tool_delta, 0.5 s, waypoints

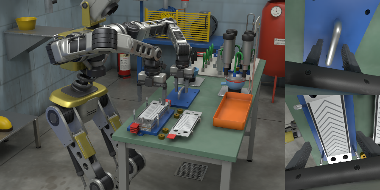R 38 623 1542, -1 100 0, 93 1 -36, 96. L 192 678 1816, 0 100 0, 93 0 -36, 41. Base. Camera 708, 0 36 93, 100 0 0

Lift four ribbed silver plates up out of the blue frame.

R500501555 L500500500500500500500 B500500500
